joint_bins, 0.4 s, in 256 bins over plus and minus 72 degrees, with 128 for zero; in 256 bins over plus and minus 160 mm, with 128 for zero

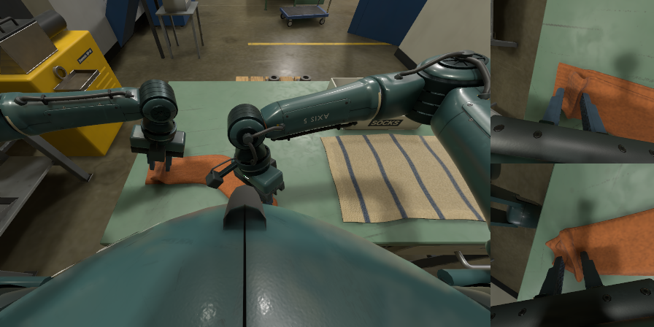R joints 87 16 -102 113 -82 89 -34, 285 -42 847, -24 -20 -95, 73 61 -31, 27. L joints 82 45 -95 114 77 -101 76, 392 230 849, -5 33 -94, 11 -94 -33, 28. Torso joints 345. Base. Head 0 54. Camera 102 0 1263, 58 0 -81, 0 -100 0

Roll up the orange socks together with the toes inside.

129 133 128 139 122 124 134 105 128 137 131 132 129 134 123 103 128 128 128 128 128 128
